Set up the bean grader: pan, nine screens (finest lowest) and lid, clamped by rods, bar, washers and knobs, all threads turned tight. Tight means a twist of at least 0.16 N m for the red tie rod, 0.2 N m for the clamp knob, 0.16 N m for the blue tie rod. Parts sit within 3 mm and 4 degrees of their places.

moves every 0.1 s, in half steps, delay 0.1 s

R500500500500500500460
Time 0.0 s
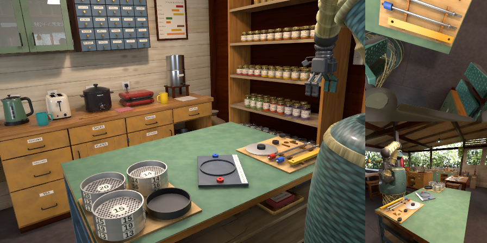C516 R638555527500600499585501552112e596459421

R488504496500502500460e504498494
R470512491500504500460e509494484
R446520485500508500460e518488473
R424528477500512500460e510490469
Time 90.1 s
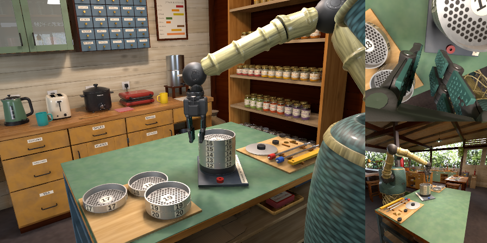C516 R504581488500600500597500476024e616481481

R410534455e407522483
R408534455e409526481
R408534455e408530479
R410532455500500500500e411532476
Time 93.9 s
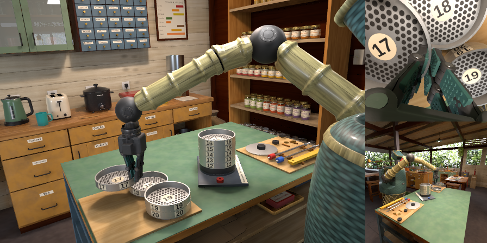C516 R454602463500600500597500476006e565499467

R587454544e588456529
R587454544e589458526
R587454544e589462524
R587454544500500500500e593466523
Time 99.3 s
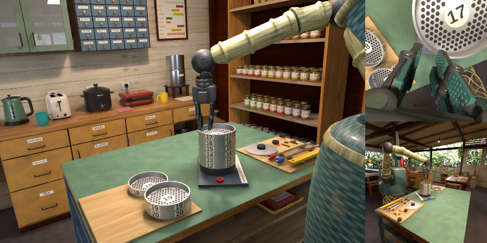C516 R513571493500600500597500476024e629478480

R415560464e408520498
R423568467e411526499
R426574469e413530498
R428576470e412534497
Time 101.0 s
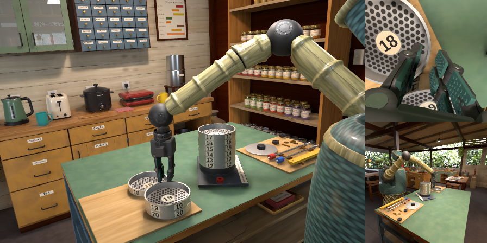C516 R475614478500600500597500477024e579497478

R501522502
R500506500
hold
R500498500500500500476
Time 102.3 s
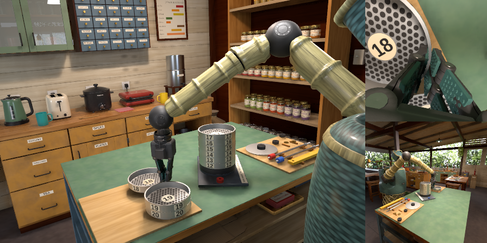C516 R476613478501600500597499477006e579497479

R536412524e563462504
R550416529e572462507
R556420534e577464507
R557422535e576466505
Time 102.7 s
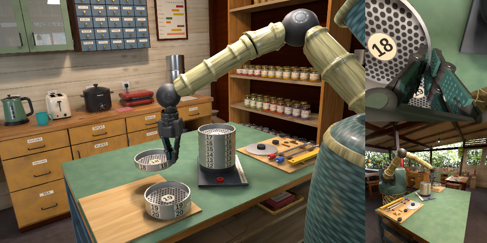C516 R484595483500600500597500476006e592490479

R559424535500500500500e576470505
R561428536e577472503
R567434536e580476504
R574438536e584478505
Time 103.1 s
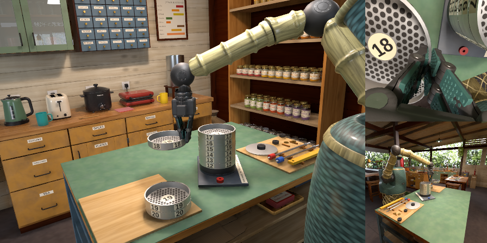C516 R498579491500600500597500476006e609483480

R578446536501500502500e588482503
R583456537e590486503
R591466536e592492504
R594476533e593496506
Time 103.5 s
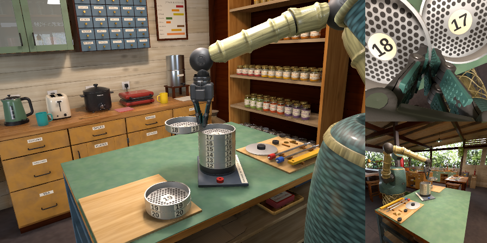C516 R516568498499600500597501477006e628479481

R594486533e593502506
R593496531e592506504
R588508527e582510505
R575518521e570512506
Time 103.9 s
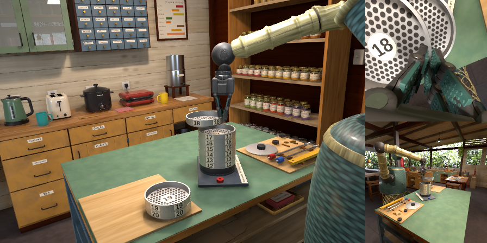C516 R536566505498600500597502476006e649479482

R547528513e542512506
R522534507e518510509
R505522502
R500506500
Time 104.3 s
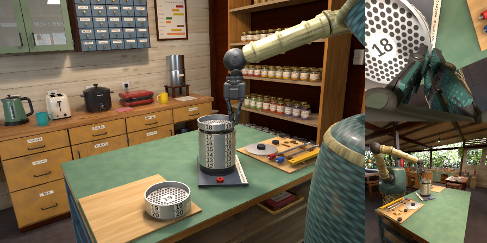C516 R545572508499600500597501477006e659482484

hold
R499498498501500502500
hold
R500502500
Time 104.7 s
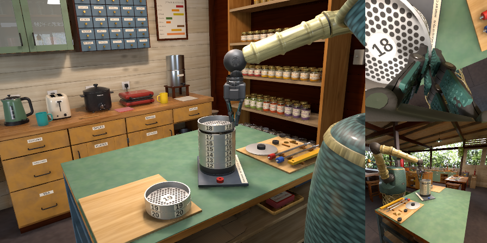C516 R545572508499600500597501477006e659482484

R500506500
R500508500501500502500
R499508498
R499508498
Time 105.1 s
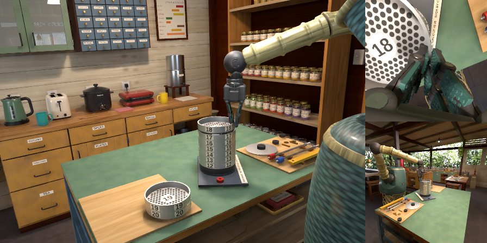C516 R545574508498600500597502477006e659482484

R499506498
R500506500
R500506500
R499504498
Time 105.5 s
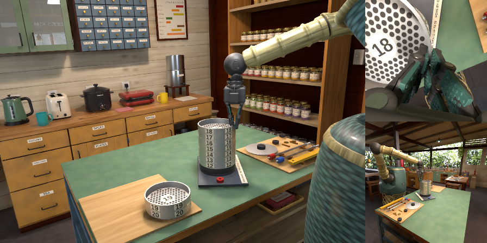C516 R545576508498600500597502477006e658482485

hold
R500498500
hold
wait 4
R499500498500500500518
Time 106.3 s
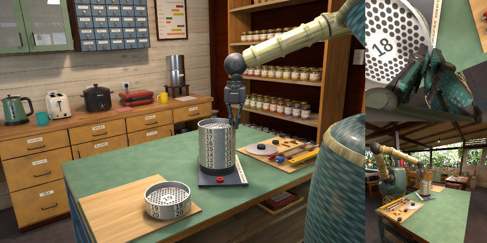C516 R545575508498600500597502477006e658482485

hold
hold
hold
R499488498
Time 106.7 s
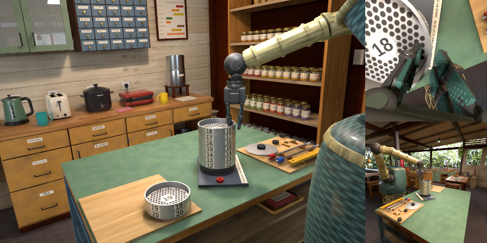C516 R545576508499600500597502477024e658482485

R499464498
R492450490
R483448474e493484481
R467464452e476480481
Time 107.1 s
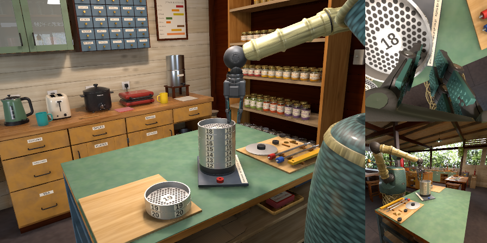C516 R544568506498600500597502477024e659480482

R452490428e457476479
R443510414e442476478
R437520410499500498500e433478477
R438528412e427482479
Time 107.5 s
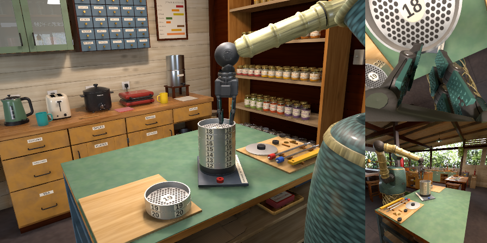C516 R533566491499600501597501477024e650475477

R438536413e426486481
R440542417e424490482
R439548422e421496481
R440554424e418500482
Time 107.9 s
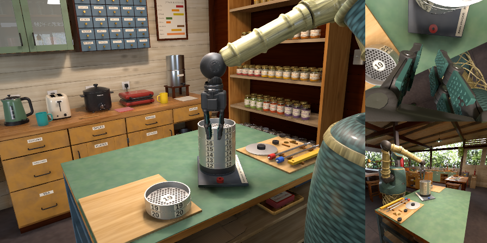C516 R520574472500600501597500476024e633472473

R440560425e413504481
R442562429e412506479
R442564429498500501500e410510478
R444564430e409514476
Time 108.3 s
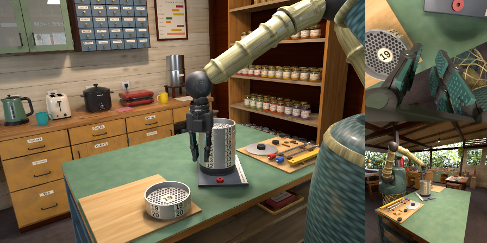C516 R507587456500600501597500476024e614472468

R447566434e413518475
R459562449e428518481
R476554472e449518492
R490536491e472512499
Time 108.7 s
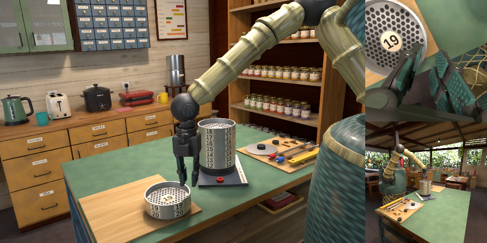C516 R497601444500600500597500477024e595475462

R499518498e490506501
Re501502502
hold
hold
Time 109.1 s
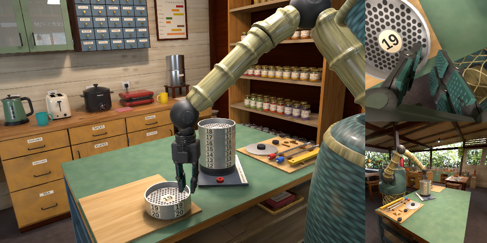C516 R496605443500600500597500476024e592477462

R500518500
R500536500
R500542500e478514503
R500536500e480514505
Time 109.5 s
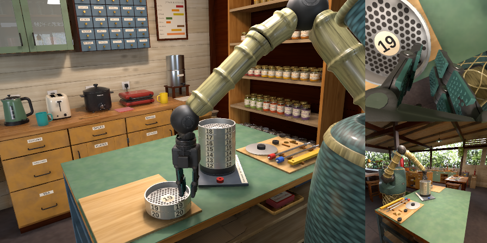C516 R496610443500600500597500477024e589478462

R502520499
hold
R500500500
R500500500500500500476
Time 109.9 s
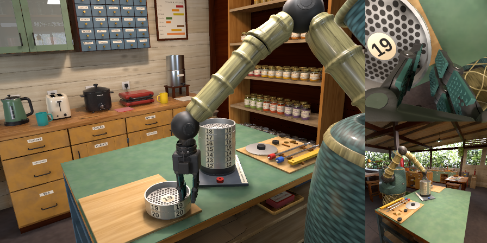C516 R496613443500600500597500476024e587480463

hold
hold
hold
hold
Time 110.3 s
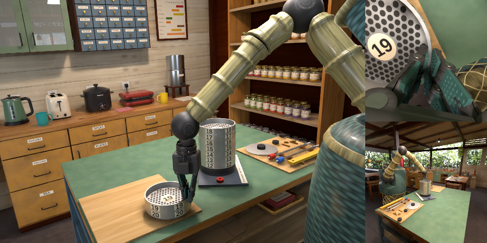C516 R496614443500600500597500476006e587480463

hold
R500478500
R503454503
R514432516e551478508
R528420533e571476516
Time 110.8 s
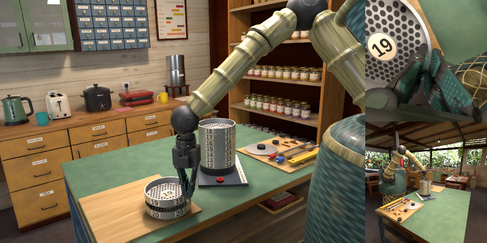C516 R497607444500600500597500476006e590478462

R541420545e583476520
R547426551e588480521
R551428554e587484519
R551428556e586486517
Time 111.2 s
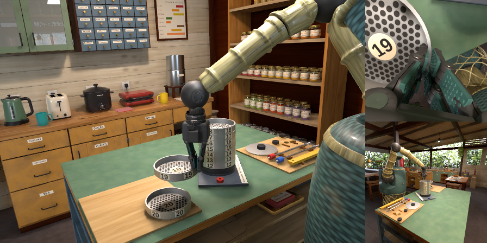C516 R506590454499600500597500477006e607473466

R549426557e586488515
R549426557e582492512
R549426557e581494508
R551430556e579498509
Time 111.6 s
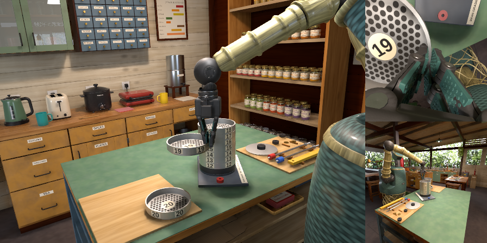C516 R517574466499600499597500477006e626471470

R553434562503500501500e577502509
R553442568e572506511
R553454575e567512515
R553468581e562516519
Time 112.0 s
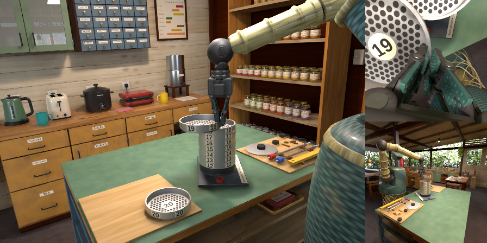C516 R529561480499600500597501477006e643471472

R552486588e555520523
R550498589e548524528
R546514584e541526528
R536526572e532526525
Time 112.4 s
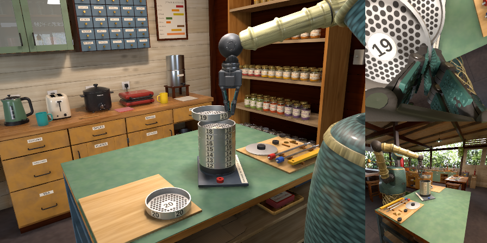C516 R541559499499600500597501477006e656476478

R523534547
R510536522503500501500
R502524506
hold
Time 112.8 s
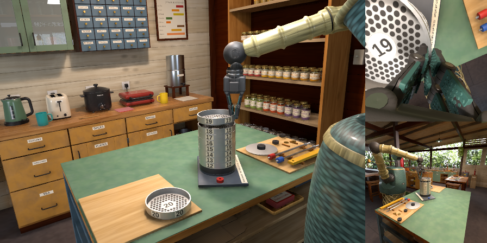C516 R545566508499600500597501476006e660480482

R500498500
hold
hold
R499502498
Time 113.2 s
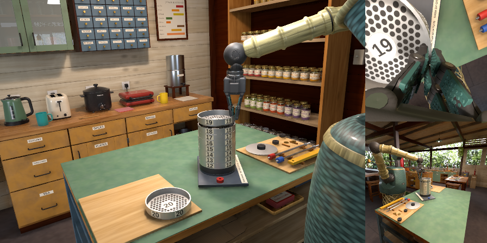C516 R545566508499600501597501477006e660480482

R499506498
R500508500
R500508500
R500508500
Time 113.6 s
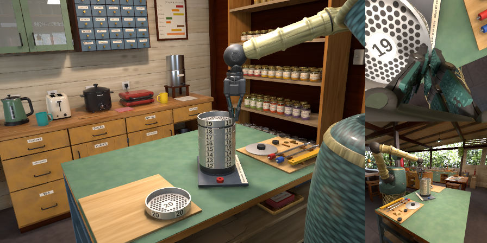C516 R545568508499600501597501477006e659481482

R500508500
R499506498
R499506498
hold
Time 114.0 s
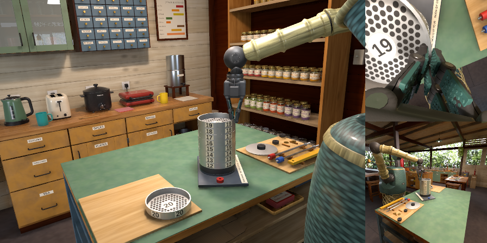C516 R545569508499600500597502477006e659481483

R500498500
hold
hold
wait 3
R497500499500500500518
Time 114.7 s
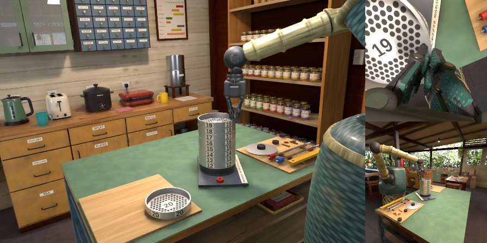C516 R545569508499600500597501477006e659481483

hold
hold
hold
R502496499
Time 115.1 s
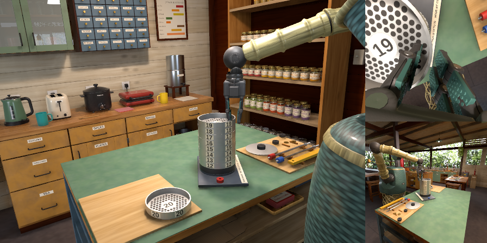C516 R545569508499600500597501477024e659481483

R500478500
R497458497
R492446482
R483450464e493482479
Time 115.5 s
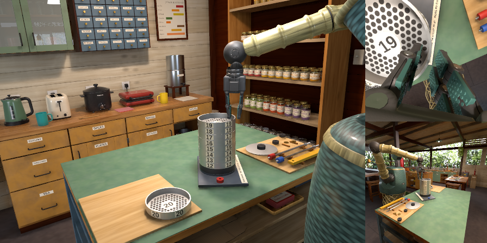C516 R545563508499600500597502477024e660479481

R468470439e478480480
R457494420e462476477
R450514411e452478477
R448528412499500498500e442482480
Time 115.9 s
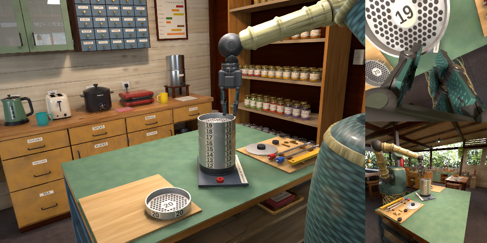C516 R538558493499600501597501477024e655475476

R445542420e433486485
R445554428e430490488
R445564432e427496491
R444566437e423500493
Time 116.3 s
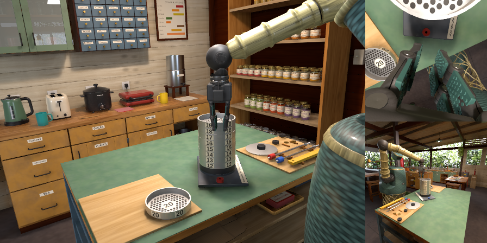C516 R526568476500600501597500477024e641471472

R445568439498500501500e419504492
R447570438e418506490
R447568438e415508487
R445568439e413510486
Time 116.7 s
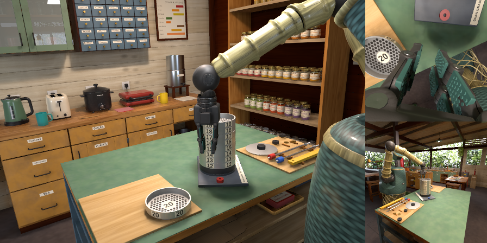C516 R514583463500600500597500476024e622471469

R445568439e411514482
R446570441e412518479
R448570442e412520479
R455568448e419522481
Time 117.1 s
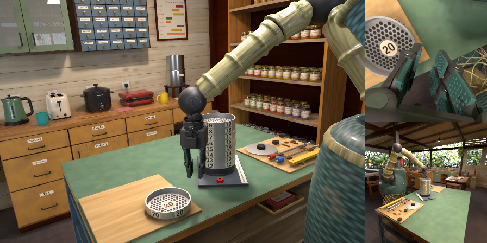C516 R502598450500600500597500476024e603474465

R472560467e440520487
R487548486e463518496
R497526497
hold
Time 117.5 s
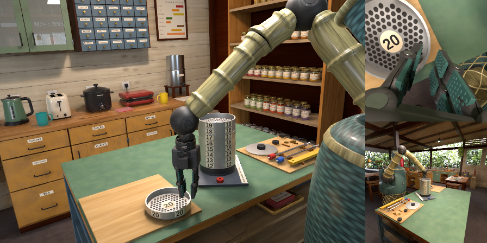C516 R496610443500600500597500477024e589478462

hold
hold
R500518500
R502536499
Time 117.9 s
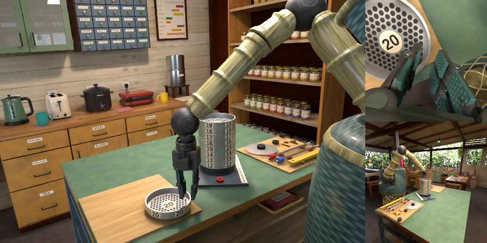C516 R496611443499600500597501477024e588478462

R501542497
R499536498
R500522500
Re498506507
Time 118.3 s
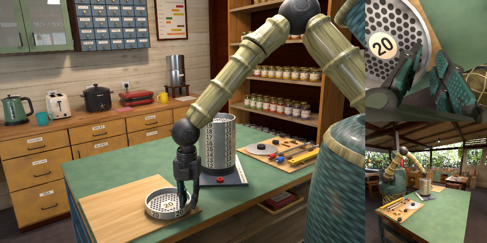C516 R496619443500600500597500477024e584481461

hold
R500500500500500500476
hold
hold
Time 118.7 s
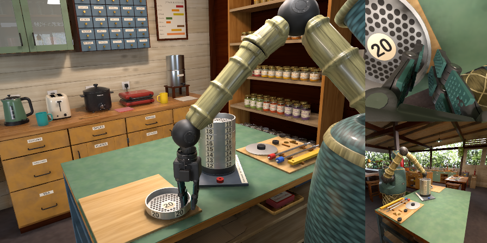C516 R496620443500600500597500477010e583482462

hold
hold
hold
R500478500
R503454503
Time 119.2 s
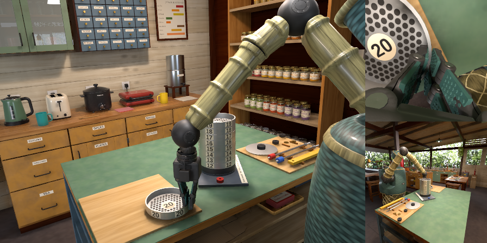C516 R496619443500600500597500477006e583482462

R511432513e549476506
R520418523e566474513
R529412534e577474516
R536414543e584476516
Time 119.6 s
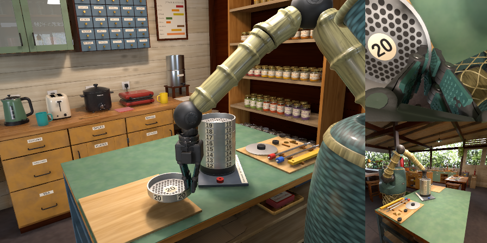C516 R500604447500600500597500476006e593477463

R538416544e581478514
R539416546e582480512
R539418546e580484510
R539416546e577488509
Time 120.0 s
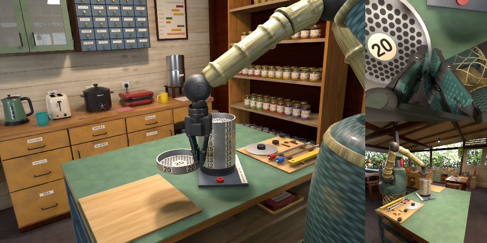C516 R508585457500600500597500476006e612472466

R539416546e574488506
R540418548e572492505
R542424553e570496507
R544430559501500502500e571500509
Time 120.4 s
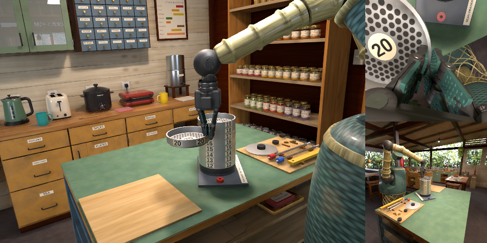C516 R517568467500600500597500476006e628470468

R548440566e568504513
R552448571e566508513
R554462577e561512517
R553474581e558516520
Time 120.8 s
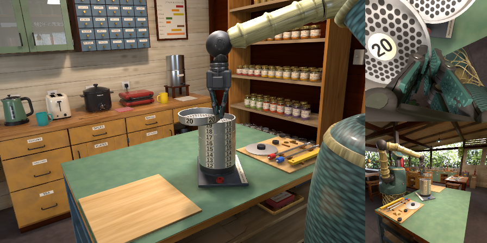C516 R528555482499600499597501476006e644471471

R555486585e555520523
R555498585e552524527
R548512579503500501500e543526525
R540522567e534524524
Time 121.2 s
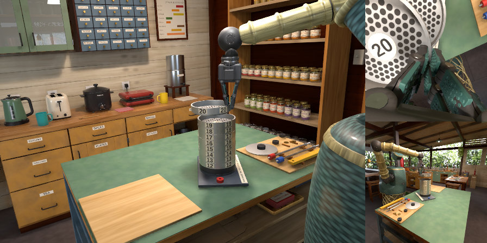C516 R541553500499600499597501476006e656475476

R525532542e519518519
R511534519e506512513
R502522506
hold
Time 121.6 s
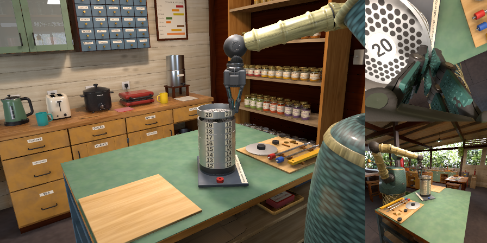C516 R545560508499600500597501477006e661479481

hold
hold
R500500500
R500504500
R499506498
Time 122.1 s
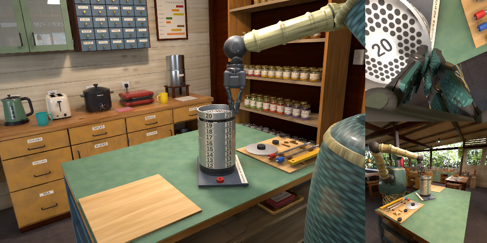C516 R545560508499600500597501476006e661480481

R499508498
R498508501
R498508501
R500508500
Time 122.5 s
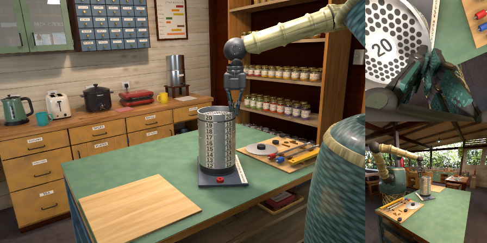C516 R545562508499600500597501476006e660480481

R499508498
R499506498
hold
R500498500
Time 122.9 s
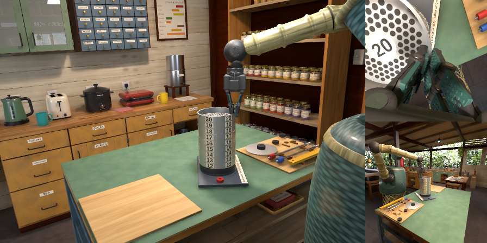C516 R545564508498600500597502476006e660480482

hold
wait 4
R499500498500500500518
hold
hold
